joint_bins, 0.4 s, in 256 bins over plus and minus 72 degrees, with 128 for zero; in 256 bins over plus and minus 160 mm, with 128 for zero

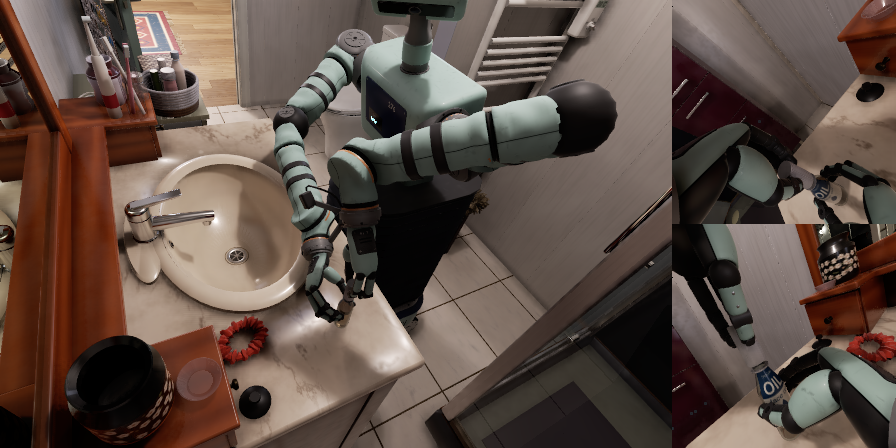R joints 87 -9 -77 57 -154 14 -65, 411 387 49, -39 84 -37, 90 43 1, 22, tips 18 22 104, 20 56 105, 6 56 105. L joints -13 138 21 124 123 -98 165, 409 391 130, 1 0 -100, -10 -99 0, 11, tips 13 -27 104, 20 -52 105, 5 -51 105. Torso joints 175. Camera 651 661 632, -40 -58 -71, -89 44 14

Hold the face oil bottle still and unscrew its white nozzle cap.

128 129 129 129 128 129 128 22 128 127 129 129 129 129 128 129 129 128 128 128 128 128 128 128 53 126 142 132 129 119 130 128 121 131 128
